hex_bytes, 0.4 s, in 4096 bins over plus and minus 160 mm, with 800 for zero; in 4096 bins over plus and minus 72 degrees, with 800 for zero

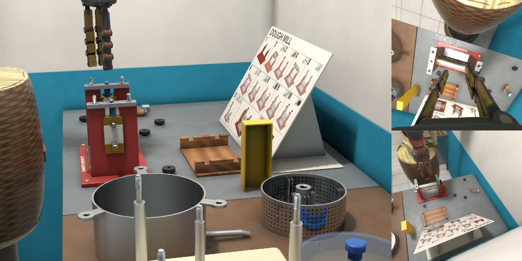R -210 273 1400, 1 100 -1, -50 1 86, 46. Camera 523, 0 30 95, 100 1 0

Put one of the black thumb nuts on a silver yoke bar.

6E0C6A90480180459AA5E
